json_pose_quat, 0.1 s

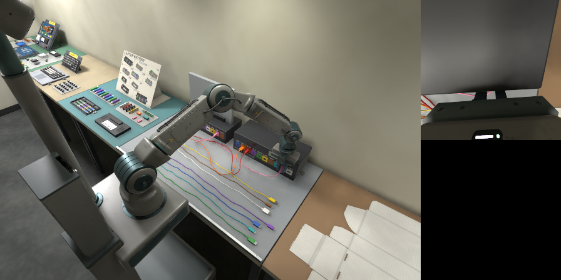R 604 -309 60, 0 0 -100, 0 -100 0, 15. Base. Camera -180 -532 890, 58 49 -66, 64 -77 -1
{"arm": {"position": [0.604, -0.309, 0.060], "rotation": [0.001, -1.000, 0.002, 0.000], "gripper": 0.015}, "base": [0.000, 0.000, 0.000]}

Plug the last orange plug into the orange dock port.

{"arm": {"position": [0.596, -0.282, 0.086], "rotation": [0.001, -0.999, -0.034, 0.000], "gripper": 0.024}}
